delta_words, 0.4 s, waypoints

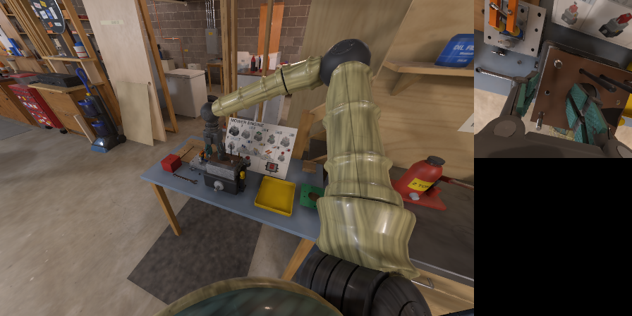R -115 498 664, 0 100 1, 92 0 -38, 58. Base. Head -32 38. Camera 682, 0 62 79, 100 0 0

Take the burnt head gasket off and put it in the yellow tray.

R down 1 tipaway 0 close 40 B500500500 E501500
